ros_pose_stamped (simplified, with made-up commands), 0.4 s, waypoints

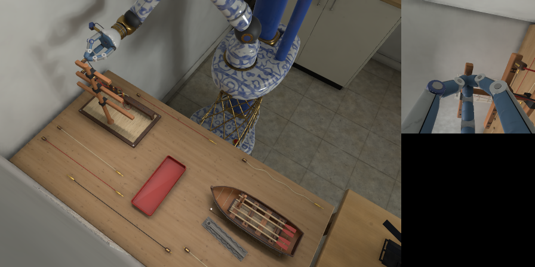R 557 -396 345, 100 0 0, 0 35 -94, 0, tips 0 -6 146, 5 2 145, -5 2 145. Base. Camera 964 317 1152, -42 -22 -88, -55 83 6
pose: {position: {x: 0.5572, y: -0.3955, z: 0.3451}, orientation: {x: -0.402, y: 0.580, z: -0.403, w: 0.583}}
gripper: {position: 0.0000}
thumb: {thumb_x: 0.0000, thumb_y: -0.0059, thumb_z: 0.1461}
index: {index_x: 0.0050, index_y: 0.0022, index_z: 0.1451}
middle: {middle_x: -0.0048, middle_y: 0.0022, middle_z: 0.1451}
base: {forward: 0.0000, left: 0.0000, turn_left: 0.000}

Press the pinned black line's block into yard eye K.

pose: {position: {x: 0.5720, y: -0.3945, z: 0.3451}, orientation: {x: -0.403, y: 0.582, z: -0.405, w: 0.579}}
gripper: {position: 0.0526}
thumb: {thumb_x: 0.0000, thumb_y: 0.0272, thumb_z: 0.1188}
index: {index_x: -0.0332, index_y: -0.0190, index_z: 0.1032}
middle: {middle_x: 0.0340, middle_y: -0.0193, middle_z: 0.1030}
base: {forward: 0.0002, left: -0.0001, turn_left: 0.000}
